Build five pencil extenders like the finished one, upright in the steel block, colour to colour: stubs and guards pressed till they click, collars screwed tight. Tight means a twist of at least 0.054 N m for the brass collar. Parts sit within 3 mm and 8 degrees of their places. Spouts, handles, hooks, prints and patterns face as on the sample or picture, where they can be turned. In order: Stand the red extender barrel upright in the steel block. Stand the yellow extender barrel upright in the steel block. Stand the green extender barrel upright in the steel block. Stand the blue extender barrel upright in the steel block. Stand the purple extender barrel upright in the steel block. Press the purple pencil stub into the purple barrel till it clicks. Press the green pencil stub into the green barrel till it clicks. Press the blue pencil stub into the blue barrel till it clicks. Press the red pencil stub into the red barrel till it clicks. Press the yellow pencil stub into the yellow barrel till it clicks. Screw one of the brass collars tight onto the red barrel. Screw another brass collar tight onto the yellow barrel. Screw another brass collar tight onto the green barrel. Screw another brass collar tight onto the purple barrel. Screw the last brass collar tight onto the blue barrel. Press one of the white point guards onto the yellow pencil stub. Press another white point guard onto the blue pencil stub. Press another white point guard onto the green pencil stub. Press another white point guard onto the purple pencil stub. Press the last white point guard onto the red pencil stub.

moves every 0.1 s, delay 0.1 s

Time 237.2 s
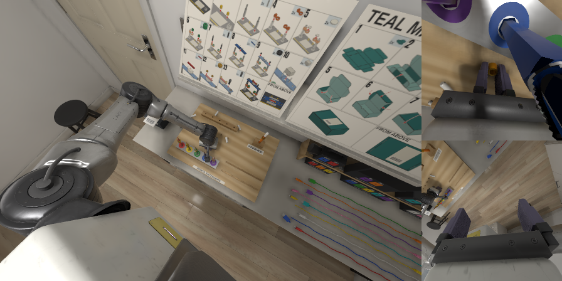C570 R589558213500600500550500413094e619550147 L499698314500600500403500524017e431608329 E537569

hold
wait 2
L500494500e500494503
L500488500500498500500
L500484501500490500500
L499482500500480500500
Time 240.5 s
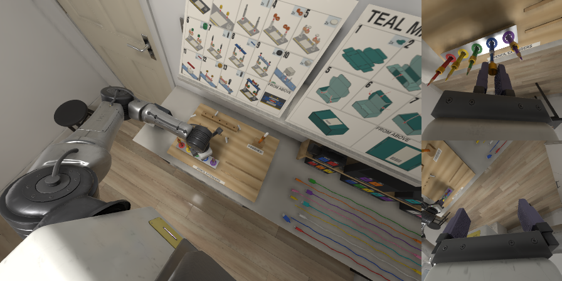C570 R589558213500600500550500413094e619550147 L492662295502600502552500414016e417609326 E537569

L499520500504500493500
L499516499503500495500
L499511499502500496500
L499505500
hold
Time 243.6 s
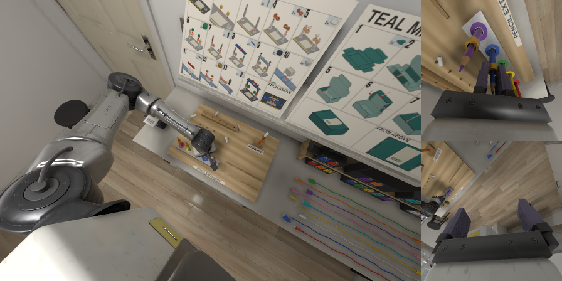C570 R589558213500600500550500413094e619550147 L494675298499600500402499481016e425601332 E537569

L504502499500556499500
L503502498500556499500e516484506
L503502497500556499500
L503502496500556500500
L502502496500556500500
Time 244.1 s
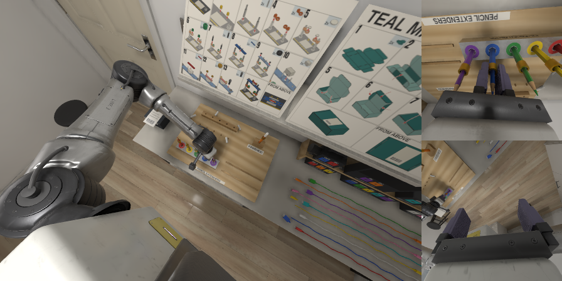C570 R589558213500600500550500413094e619550147 L495675297500600500434500575016e433592335 E537569

L501502496500556499500
L500502496500557499500
L500502496500557500500
L499502496500552500510
L499502497499533500509
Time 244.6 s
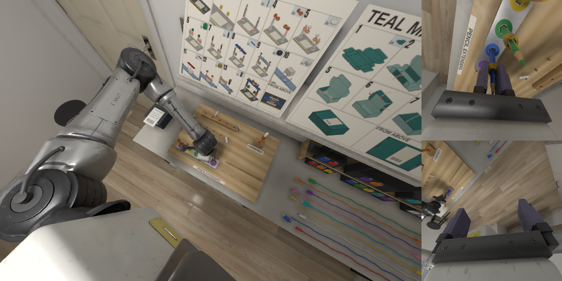C570 R589558213500600500550500413094e619550147 L496675295500600501532499595016e443584337 E537569

hold
L500502499500502500500
hold
hold
hold
hold
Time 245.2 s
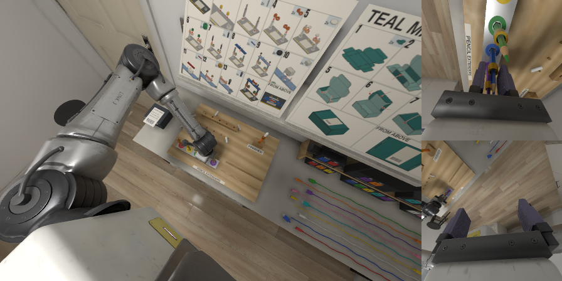C570 R589558213500600500550500413094e619550147 L496675295500600500550500587025e446581338 E537569

L497499502500475500500
L494498504500450500500
L494499503500442500500
L498500501500441500500
L501500500500441499500
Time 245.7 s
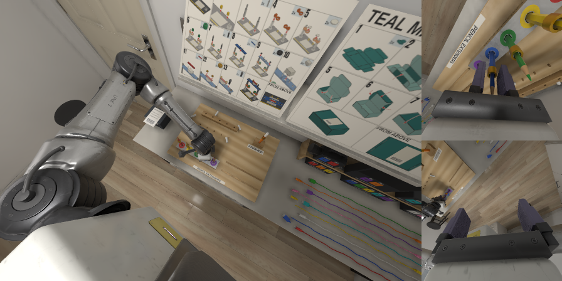C570 R589558213500600500550500413094e619550147 L494675296499600500482500598025e438586337 E537569

L501500500501441500500e486516496
L500500500500441500500
L501500500500441500500
L499500500500440500500
L500500500501441500500
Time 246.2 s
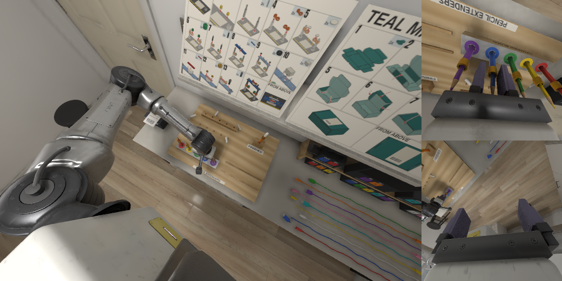C570 R589558213500600500550500413094e619550147 L494675296500600500404500527025e430596334 E537569

L500500500500441500500e491515493
L500500500500441500500
L500500500500441500500
L500501499500440500500
L500501500500441500500
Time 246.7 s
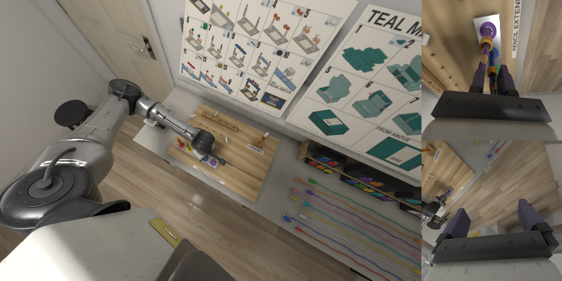C570 R589558213500600500550500413094e619550147 L494675296500600500434500425025e424605330 E537569

L500500500501441500500e493513492
L500500500501441500500
L500500500500440500500
L500501500500441500500
L500500500500441500500e494514490
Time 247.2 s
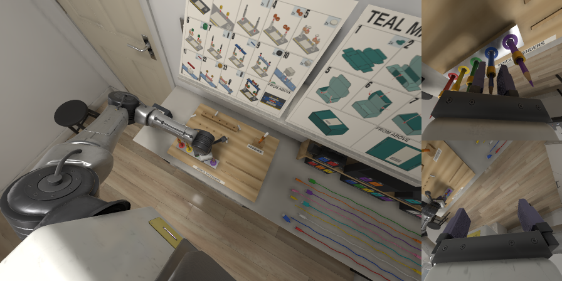C570 R589558213500600500550500413094e619550147 L494675296500600500539500408025e419614325 E537569

L500500500500441499500
L500500500500441500500
L500500499500441500500
L501500500501441500500e496516487
L500500500501441500500
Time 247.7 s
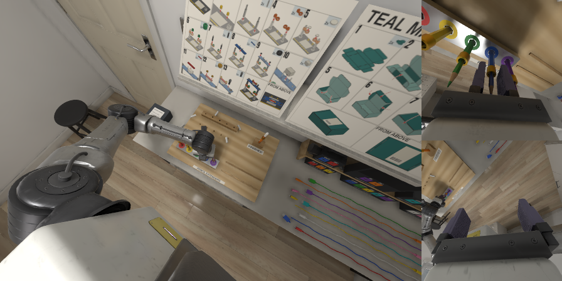C570 R589558213500600500550500413094e619550147 L494675296500600500600500495025e416623318 E537569

L500500500500440500500
L500501499500440500500e496517484
L500501500500445500475
L500500501500466500500
L500500500500488500500
